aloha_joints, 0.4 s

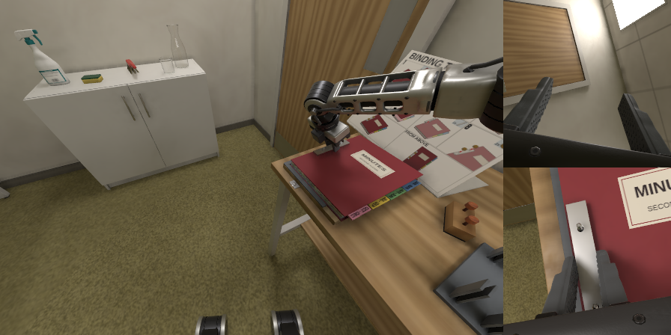R joints 100 32 -118 80 -107 84 118, 563 -294 57, 21 -50 -84, -92 -39 0, 21. L joints 84 117 -93 126 63 52 -65, 352 384 389, 65 -43 62, -58 25 78, 70. Torso joints 337. Base. Camera 121 -5 413, 71 -4 -71, -6 -100 0
[1.470, 2.047, -1.624, 2.197, 1.101, 0.910, -1.137, 0.64, 1.745, 0.555, -2.053, 1.391, -1.875, 1.464, 2.055, 0.19, 0.337, 0.000, 0.000, 0.000]

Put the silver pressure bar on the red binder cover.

[1.470, 2.047, -1.624, 2.197, 1.101, 0.909, -1.136, 0.64, 1.747, 0.557, -2.050, 1.394, -1.871, 1.465, 2.051, 0.33, 0.337, 0.000, 0.000, 0.000]
